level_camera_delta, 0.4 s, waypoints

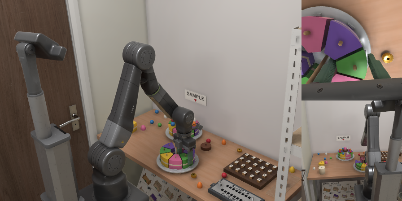R 100 949 1399, 0 100 0, 57 0 -82, 63. Base. Camera 999, -3 41 91, 100 7 0

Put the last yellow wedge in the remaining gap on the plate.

R495425508500492500507
